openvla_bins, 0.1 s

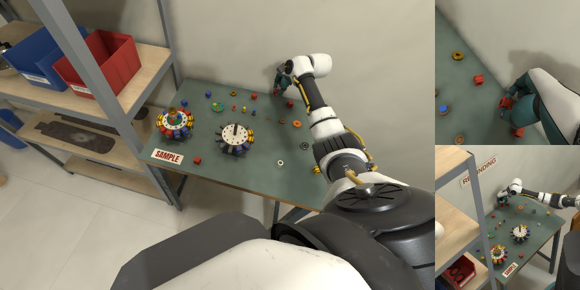R 251 -226 836, -15 56 82, -15 -83 54, 6, tips 15 32 124, 15 63 125, 6 44 69, -10 40 61, -21 40 55. Base. Head -25 55. Camera 1454, 1 -55 -84

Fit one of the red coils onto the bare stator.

123 125 109 129 134 122 0 128 128 128 128 128 128 128 128 128 128 128 128 128 128 128 128 128 128 128 128
